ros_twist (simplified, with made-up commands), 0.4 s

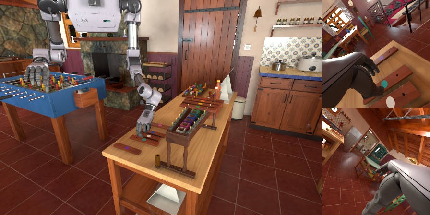R 330 -279 370, 50 -3 -87, 86 9 49, 96, tips 15 -12 123, 26 105 124, 5 106 125, -16 106 122, -40 102 103. L 390 156 59, 1 0 -100, -64 77 -1, 38, tips 15 -20 124, 23 -73 125, 5 -73 125, -11 -40 66, -27 -38 59. Base. Camera 1233 -75 574, -86 35 -38, 38 92 -1

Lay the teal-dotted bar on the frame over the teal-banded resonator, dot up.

right_twist: {linear: {x: 0.000, y: 0.000, z: 0.000}, angular: {x: 0.00, y: 0.00, z: 0.00}}
right_gripper: {position: 0.096}
right_thumb: {thumb_x: 0.000, thumb_y: 0.000, thumb_z: 0.000}
right_index: {index_x: 0.000, index_y: 0.000, index_z: 0.000}
right_middle: {middle_x: 0.000, middle_y: 0.000, middle_z: 0.000}
right_ring: {ring_x: 0.000, ring_y: 0.000, ring_z: 0.000}
right_little: {little_x: 0.000, little_y: 0.000, little_z: 0.000}
left_twist: {linear: {x: 0.000, y: -0.001, z: -0.013}, angular: {x: 0.00, y: 0.00, z: 0.00}}
left_gripper: {position: 0.038}
left_thumb: {thumb_x: -0.001, thumb_y: -0.002, thumb_z: 0.000}
left_index: {index_x: 0.000, index_y: 0.000, index_z: 0.000}
left_middle: {middle_x: 0.000, middle_y: 0.000, middle_z: 0.000}
left_ring: {ring_x: 0.000, ring_y: 0.000, ring_z: 0.000}
left_little: {little_x: 0.000, little_y: 0.000, little_z: 0.000}
cmd_vel: {linear: {x: 0.000, y: 0.000}, angular: {z: 0.000}}
